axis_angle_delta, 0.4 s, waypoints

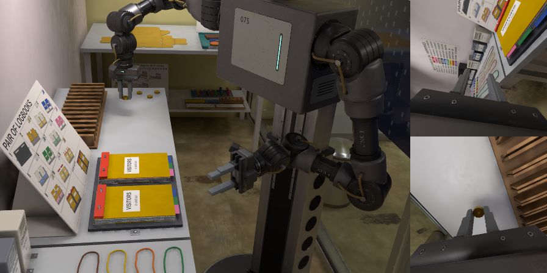R 220 -605 935, 0 -1 -100, 71 -71 0, 24. L 365 113 969, 99 -6 -10, -10 1 -100, 40. Base. Camera 1024 861 1616, -57 -68 -46, -78 62 5

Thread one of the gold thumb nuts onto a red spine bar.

right position: 6.0 8.2 0.6; rotation: 0.01 -0.01 1.00 13.0; gripper: 1.2
left position: 0.1 0.0 0.0; rotation: -0.43 -0.70 0.57 0.1
base: 0.0 0.0 0.0
